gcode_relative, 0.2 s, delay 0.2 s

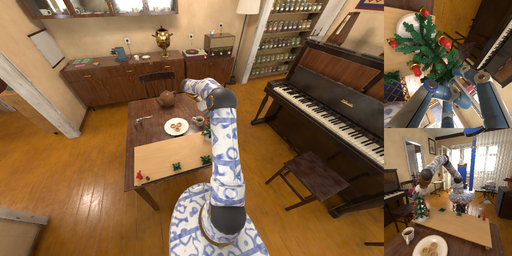R 556 -195 241, -25 -60 -76, -28 -71 65, 26, tips 0 28 102, 15 9 146, -16 8 147. Base. Head -18 47. Camera 16 126 778, 65 -21 -73, -31 -95 0

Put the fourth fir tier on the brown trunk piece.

G91 G1 X0.0 Y0.0 Z0.0 A0.0 B0.0 C0.0 S39.3
M100 (index) 19.6 8.0 3.8
M100 (middle) -19.1 8.4 3.4
